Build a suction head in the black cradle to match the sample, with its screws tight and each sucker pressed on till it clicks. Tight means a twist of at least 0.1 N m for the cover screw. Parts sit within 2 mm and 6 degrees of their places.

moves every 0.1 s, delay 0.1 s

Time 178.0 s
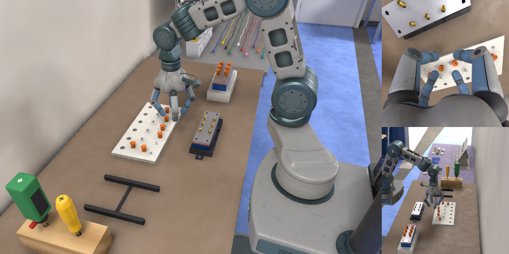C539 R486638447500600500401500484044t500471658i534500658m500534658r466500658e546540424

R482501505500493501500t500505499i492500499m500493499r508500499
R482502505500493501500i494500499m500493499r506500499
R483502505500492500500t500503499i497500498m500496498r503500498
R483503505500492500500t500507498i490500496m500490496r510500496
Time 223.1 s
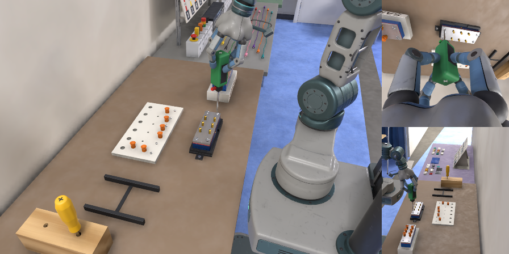C539 R525599454470595502425478438036t500472656i528500657m500527657r473500656e595534406

R500504500i458498471m501458472r541498472
R500504500i458498471m501458472r541498472
R500503500i458498471m501458472r541498472
R500505500i458498471m501458472r541498472
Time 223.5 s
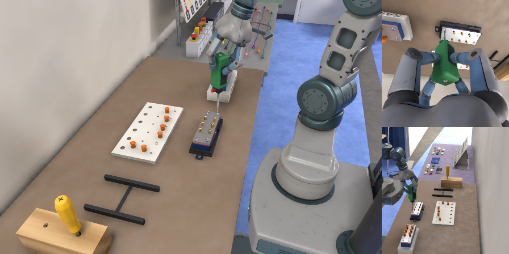C539 R525600454470596502424478439036t500472656i528500657m500527657r473500657e595534405

Ri458498471m501458472r541498472
Ri458498471m501458472r541498472
R500505500i458498471m501458472r541498472
Ri458498471m501458472r541498472
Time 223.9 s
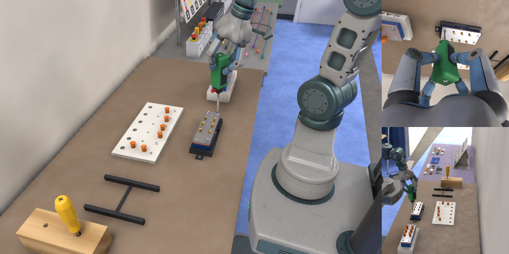C539 R525601454470595502424478438036t500472656i528500657m500527657r473500657e595534405

Ri458498471m501458472r541498472
R500505500i458498471m501458472r541498472
Ri458498471m501458472r541498471
R500505500i458498471m501458472r541498471
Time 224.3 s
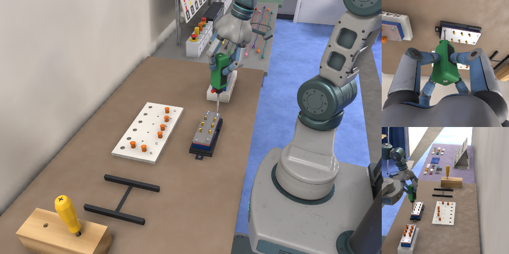C539 R525601454470595502424478438036t500472656i528500657m500527657r473500656e595534405

Ri458498471m501458472r541498472
Ri458498471m501458472r541498472
Ri458498471m501458472r541498472
R500505500i458498471m501458472r541498472
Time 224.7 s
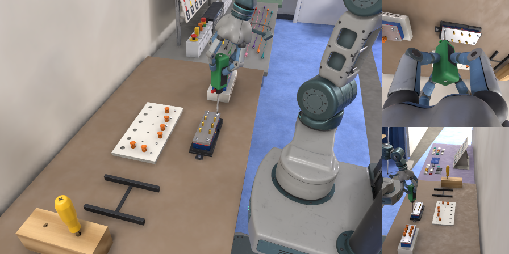C539 R525601454470596502424478439036t500472656i528500657m500527657r473500656e595534405

Ri458498471m501458472r541498472
Ri458498471m501458472r541498472
Ri458498471m501458472r541498472
Ri458498471m501458472r541498472
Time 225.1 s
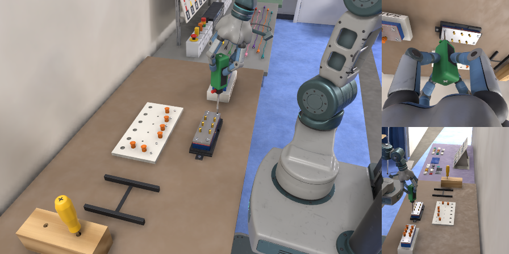C539 R525601454470595502424478439036t500472656i528500657m500527657r473500656e595534405

Ri458498471m501458473r541498472
R500505500i458498471m501458473r541498472
Ri458498471m501458473r541498472
Ri458498471m501458473r541498472
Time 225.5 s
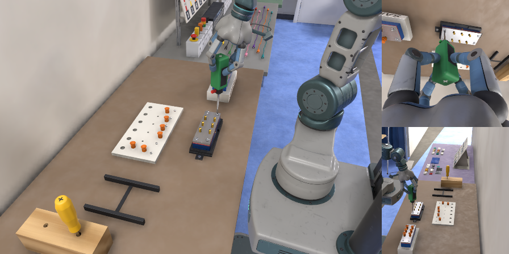C539 R525601454470595502424478439036t500472656i528500657m500527657r473500656e595534405

Ri458498471m501458473r541498472
Ri458498471m501458473r541498472
Ri458498471m501458473r541498472
Ri458498471m501458473r541498472
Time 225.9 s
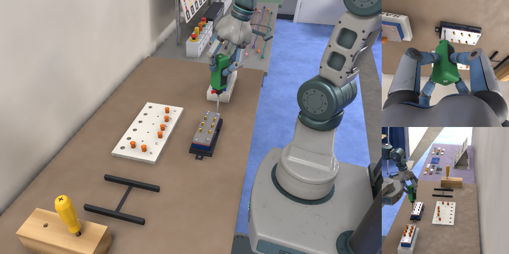C539 R525601454470595502424478439036t500472656i528500657m500527657r473500656e595534405

R500505500i458498471m501458473r541497472
Ri458498471m501458473r541497472
Ri458497471m501458473r541497472
Ri458497471m501458473r541497472
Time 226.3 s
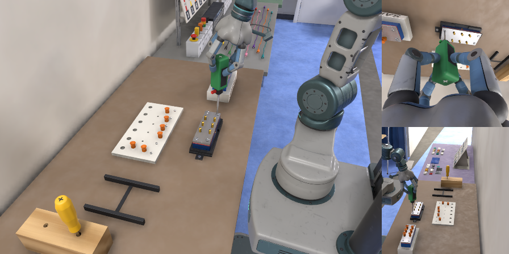C539 R525602454470595502424478438036t500472656i528500657m500527657r473500656e595534405

Ri458497471m501458473r541497472
Ri458497471m501458473r541497472
Ri458497471m501458473r541497472
Ri458497471m501459473r541497472
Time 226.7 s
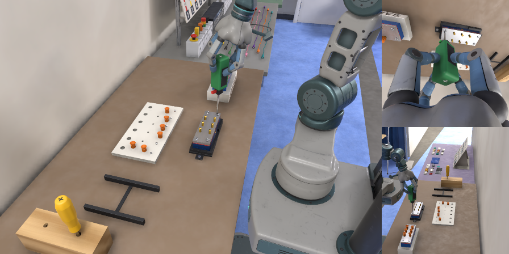C539 R525602454470595502425478437036t500472656i528500657m500527657r473500656e595534405

Ri458497471m501458473r541497472
R499503500i458497471m501458473r541497472
R499501500i458497471m501458473r541497472
R500501500499498500500i458497471m501459473r541497472
R500500501499492500500i457497471m501459473r541497472
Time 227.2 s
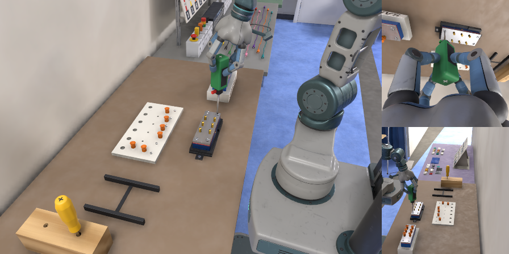C539 R525602454471596501426478437036t500472656i528500657m500527657r473500656e595534406

R500500501500491500500i457497471m501458473r541497472
R500500501500495500500i457497471m501458473r541497472
R500498500i457497471m501458473r541497472
R500496500i457497471m501458473r541497472
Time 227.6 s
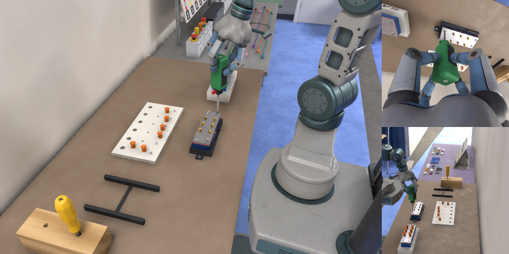C539 R525602454471596498433478430036t500472656i528500657m500527657r473500656e594534407

R497491500500501500500i457497471m501458473r541497472
R493484501500503500500i457497470m501458473r541497472e499500505
R487485504501506500500i457497470m501458473r541497472
R481491506500507500500i457497470m501459473r541497472
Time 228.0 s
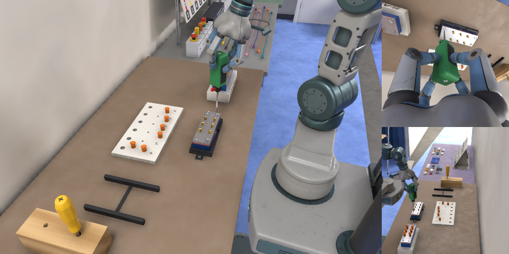C539 R523597455471596499430478432036t500472656i528500657m500527657r473500656e593534409

R479499505500507500500i457497470m501459473r541497472
R486506504500505500500i457497470m501459473r541497472
R496507501500503501500i457497470m501459473r541497472
R500503500i457497470m501459473r541497472
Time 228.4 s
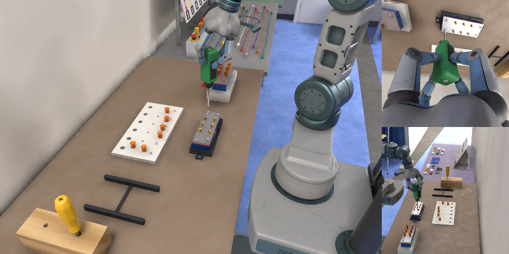C539 R516598457471596501425478438036t500472656i528500657m500527657r473500656e589534411

Ri457497470m501459473r541497472
Ri457497470m501459473r541497472
Ri457497470m501459473r541497472
Ri457497470m501459473r541497471
R500501500i457497470m501459473r541497471
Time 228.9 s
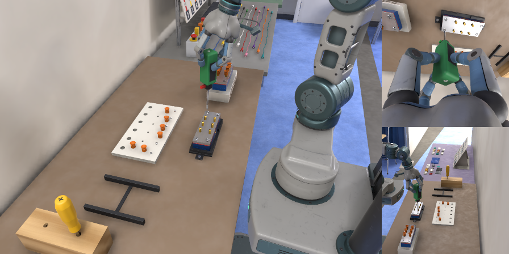C539 R516598457470595501424477439036t500472656i528500657m500527657r473500656e590534411

R500502500i457497470m501459473r541497471
R500503500i457497470m501459473r541497472
R500504500i457497470m501459473r541497472
R500504499i457497470m501459473r541497471
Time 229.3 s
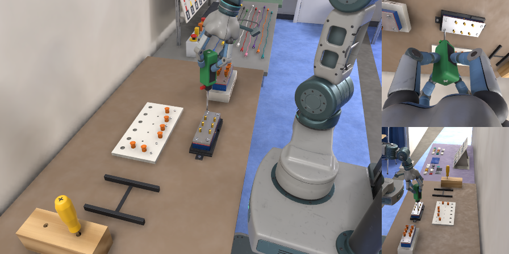C539 R516599457470595501424477439036t500472656i528500657m500527657r473500656e590534411

R501504499500500499500i457497470m501459473r541497471
R500504500i457497470m501459473r541497471
R500505500i457497470m501459473r541497471
R500505500500500500500i457497470m501459473r541497471
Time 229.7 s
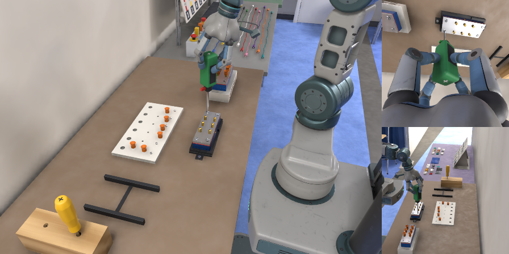C539 R516601457471596502424478439036t500472656i528500657m500527657r473500656e589534411

Ri457497470m501459473r541497471
R500505500i457497470m501459473r541497471
Ri457497470m501459473r541497471
R500505500i457497470m501459473r541497471
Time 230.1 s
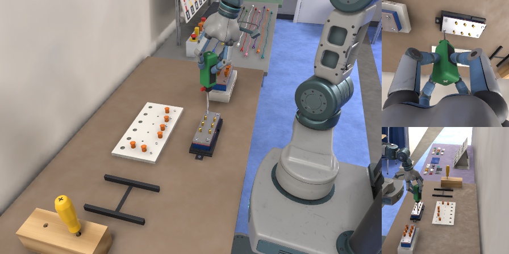C539 R516601457471596502424478438036t500472656i528500657m500527657r473500656e590534411

Ri457497470m501459473r541497471
R500505500i457497470m501459473r541497471
Ri457497470m501459473r541497471
R500505500i457497470m501459473r541497471
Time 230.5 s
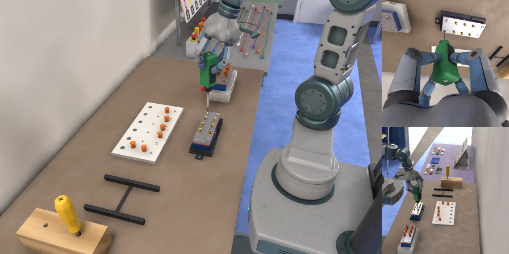C539 R516601457471596502424478438036t500472656i528500657m500527657r473500656e590534411

Ri457497470m501459473r541497471
R500505500i457497470m501459473r541497471
Ri457497470m501459473r541497471
R500505500i457497470m501459473r541497471
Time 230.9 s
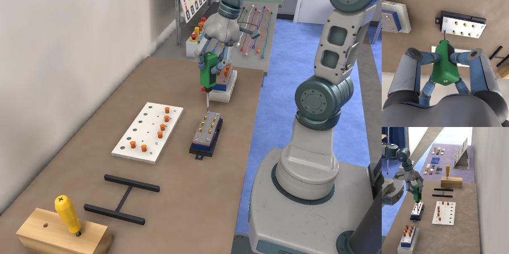C539 R516601457471596502424478438036t500472656i528500657m500527657r473500656e590534411

Ri457497470m501459473r541497471
Ri457497470m501459473r541497471
R500505500i457497470m501459474r541497472
Ri457497470m501459473r541497471
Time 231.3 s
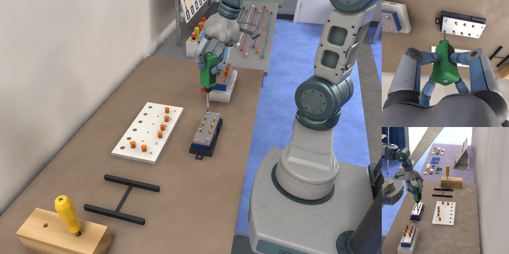C539 R516601457471596502424478438036t500472656i528500657m500527657r473500656e590534411

Ri457497470m501459473r541497471
Ri457497470m501459474r541497472
R500505500i457497470m501459474r541497472
Ri457497470m501459474r541497472
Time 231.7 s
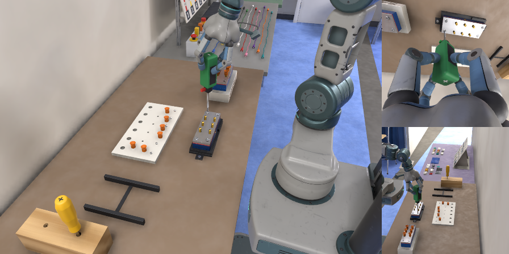C539 R516601457471596502424478438036t500472656i528500657m500527657r473500656e590534411

Ri457497470m501459474r541497472
Ri457497470m501459474r541497472
R500505500i457497470m501459474r541497472
Ri457497470m501459474r541497472
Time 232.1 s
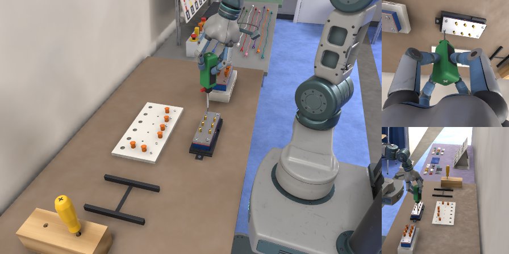C539 R516602457470596502424478438036t500472656i528500657m500527657r473500656e590534411

Ri457497470m501459474r541497472
Ri457497470m501459474r541497472
Ri457497470m501459474r541497472
Ri457497470m501459474r541497472
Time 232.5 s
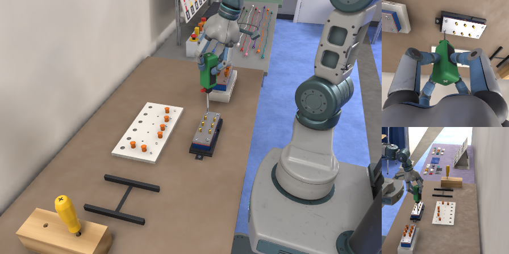C539 R516602457470596502425478438036t500472656i528500657m500527657r473500656e590534411

Ri457497470m501459474r541497472
R499505500i457497470m501459474r541497472
Ri457497470m501459474r541497472
Ri457497470m501459474r541497472
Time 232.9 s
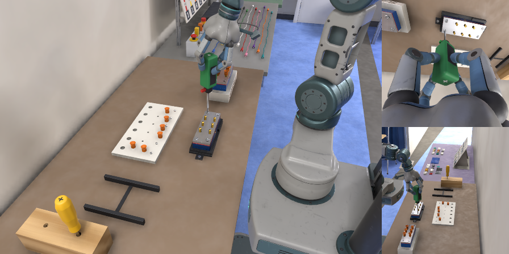C539 R516602457470596501426478437036t500472656i528500657m500527657r473500656e590534411

R500504500i457497470m501459474r541497472
R500502500i457497470m501459474r541497472
R500501500500499500500i457497470m501459474r541497472
R500501501500492500500i457497470m501459474r541497472
R500500501500491500500i457497470m501459474r541497472
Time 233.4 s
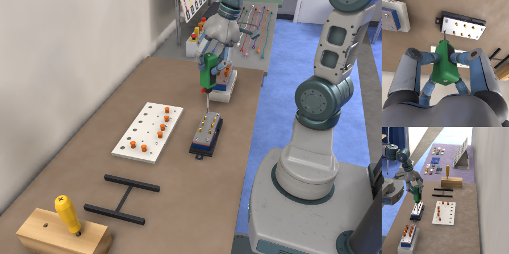C539 R516602457471596500428478435036t500472656i528500657m500527657r473500656e589534411

R500500501500495500500i457497470m501459474r541497472
R500499500i457497470m501459474r541497472
R500497500i457497470m501459474r541497472
R499490496500501500500i457497470m501459474r541497472
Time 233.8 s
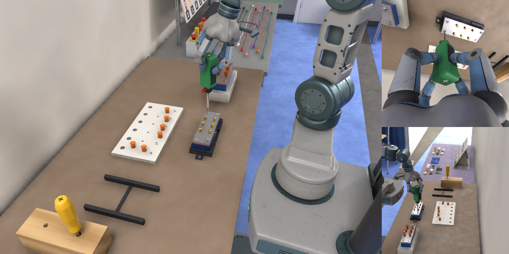C539 R516602457471596498432478430036t500472656i528500657m500527657r473500656e588534413

R499480487500502500500i457497470m501459474r541497472
R499478473500503500500i457497470m501459474r541497472
R498484458500504500500i457497470m501459474r541497472
R497491448500504500500i457497470m501459474r541497472
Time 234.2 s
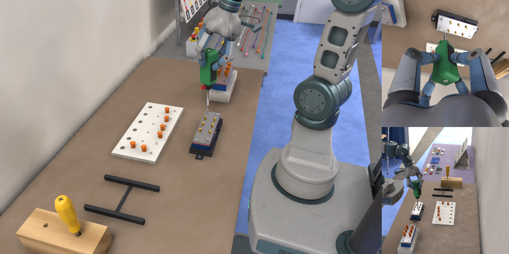C539 R516595449471596499430478432036t500472656i528500657m500527657r473500656e590534410

R497495444500504500500i457497470m501459474r541497472
R497500448500504500500i457497470m501459474r541497472
R498505454499504500500i457497469m501459474r541497472e521508512
R498510466499503500500i457497469m501459474r541497472
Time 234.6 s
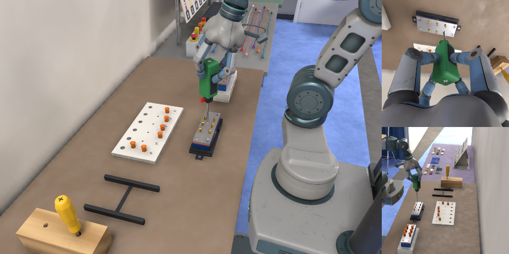C539 R515594425471596502425478437036t500472656i528500657m500527657r473500656e603538407

R500512480i457497469m501459474r541497472
R500511491500501500500i457497469m501459474r541497472
Ri457497469m501459474r541497472
Ri457497469m501459474r541497472
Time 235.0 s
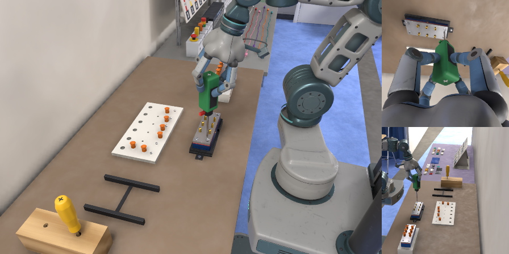C539 R515599419471596502424478439036t500472656i528500657m500527657r473500656e605539411

Ri457497469m501459474r541497472
Ri457497469m501459474r541497472
Ri457497469m501459474r541497472
R500500499i457497469m501459474r541497472
R500502499i457497469m501459474r541497472
R500503500i457497469m501459474r541497472
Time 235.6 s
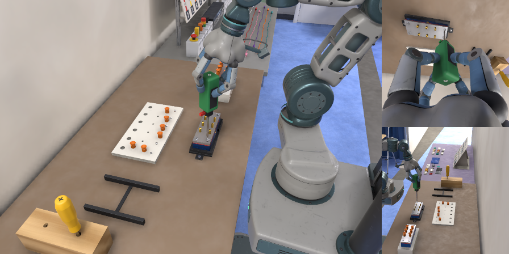C539 R515599419471596502424478439036t500472656i528500657m500527657r473500656e605539411

R500504500i457497469m501459474r541497472
R500504500i457497469m501459474r541497472
R500504500i457497469m501459474r541497472
R500503500i457497469m501459474r541497471
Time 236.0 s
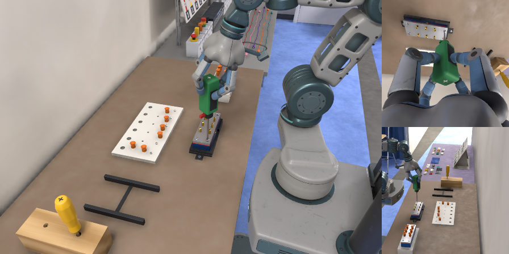C539 R515601419471596502424478439036t500472656i528500657m500527657r473500656e605539411

R501504500500500499500t500526487i457497470m501459474r541496472
R500505500i457497470m501459474r541496472
Ri457497470m501459474r541496472
Ri457497470m501460474r541496472
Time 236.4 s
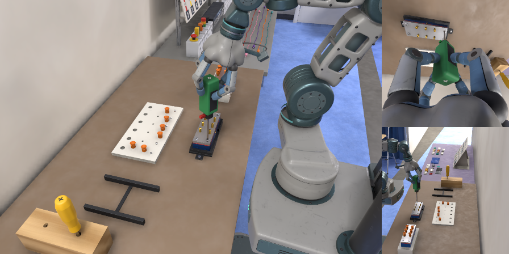C539 R514601419471596502424478439036t500472656i528500657m500527657r473500656e605539411

Ri457497470m501460474r541496472
Ri457497469m501460474r541496471
R500505500t500527486i457497469m501460474r541496471
Ri457497469m501460474r541496471
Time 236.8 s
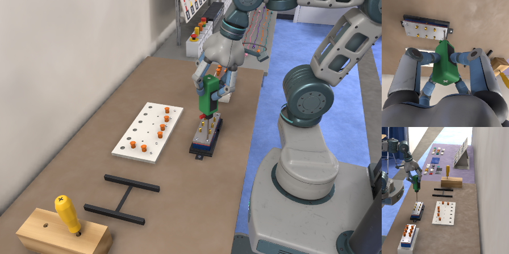C539 R514601419471596502424478439036t500472656i528500657m500527657r473500656e605539411

Rt500526487i457497470m501460474r541496472
Ri457496469m501460474r541496471
R501505500i457496469m501460474r541496472
Ri457496470m501460475r541496472
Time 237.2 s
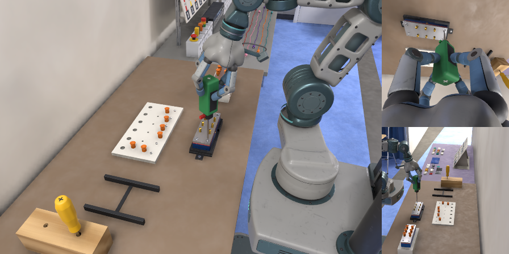C539 R514601419471596502424478439036t500472656i528500657m500527657r473500656e605539411

Ri457496470m501460475r541496472
R500505501t500527486i457496469m501460474r541496471
Ri457496469m501460474r541496471
Rt500526487i457496469m501460474r541496472
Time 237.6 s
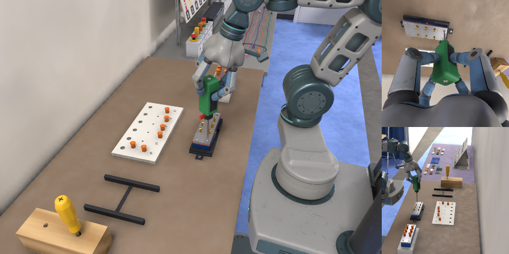C539 R515601419471596502424478439036t500472656i528500657m500527657r473500656e605539411

R500505500i457496469m501460474r541496472
Ri457496469m501460474r541496472
Ri457496470m501460475r541496472
Ri457496469m501460474r541496471
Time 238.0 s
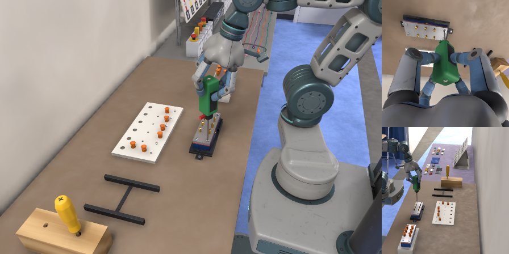C539 R514601419471596502424478439036t500472656i528500657m500527657r473500656e605539411

R501505500i457496469m501460474r541496471
Ri457496469m501460474r541496471
Ri457496470m501460475r541496472
Ri457496470m501460475r541496472
